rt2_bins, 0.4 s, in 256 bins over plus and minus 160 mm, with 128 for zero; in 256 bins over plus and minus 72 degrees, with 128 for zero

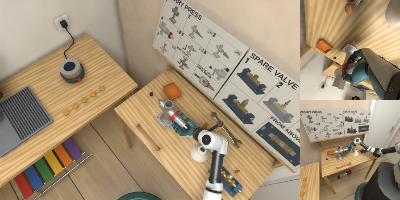R 607 -157 980, 67 74 0, -3 2 -100, 45, tips 21 18 124, 22 75 125, 4 81 126, -13 76 122, -28 76 110. Base. Camera 183 -70 1968, 45 6 -89, 12 -99 0

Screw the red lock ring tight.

0 130 126 127 128 128 128 178 125 126 129 128 128 128 128 127 129 128 128 128 128 128 128 128 128 128
